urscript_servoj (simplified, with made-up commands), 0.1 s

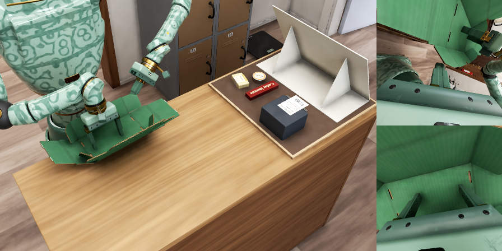R joints 57 13 -68 100 81 -123 111, 461 -15 17, 27 2 -96, 5 -100 0, 92. L joints 41 75 -75 131 85 -23 55, 326 157 26, 25 -76 -60, 3 -62 79, 0. Torso joints 349. Base. Camera 1378 -310 1052, -57 39 -72, 57 82 0
right: servoj([0.9956, 0.2244, -1.1920, 1.7401, 1.4078, -2.1518, 1.9365])
right: rq_move(41)
left: servoj([0.7136, 1.3128, -1.3171, 2.2929, 1.4810, -0.4056, 0.9573])
left: rq_move(255)
set_torso([0.349])
set_base([0.000, 0.000, 0.0000])

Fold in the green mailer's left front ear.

right: servoj([0.9750, 0.2309, -1.1876, 1.7289, 1.3812, -2.1112, 1.9030])
right: rq_move(40)
left: servoj([0.7604, 1.2861, -1.3041, 2.2372, 1.6155, -0.4513, 0.8819])
